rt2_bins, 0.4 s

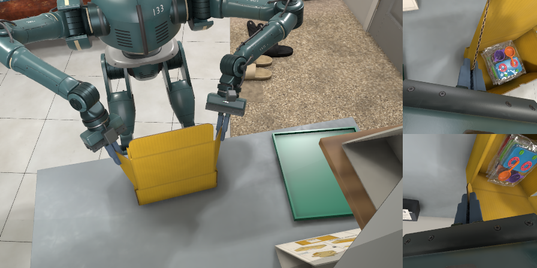R 553 -146 933, 37 22 -90, -52 85 0, 2. L 544 155 930, 56 -32 -76, -49 -87 0, 2. Base. Camera 1205 -64 1824, -60 15 -79, 25 97 -1

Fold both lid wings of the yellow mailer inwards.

0 122 142 128 129 126 72 254 122 114 127 129 126 183 255 128 128 128
